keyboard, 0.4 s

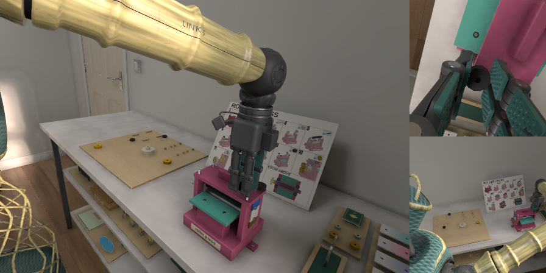R 104 253 409, 0 100 0, 61 0 79, 22. Base. Camera 442, 2 35 94, 100 -7 0

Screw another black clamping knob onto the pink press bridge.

> d8 f1 s2 x13
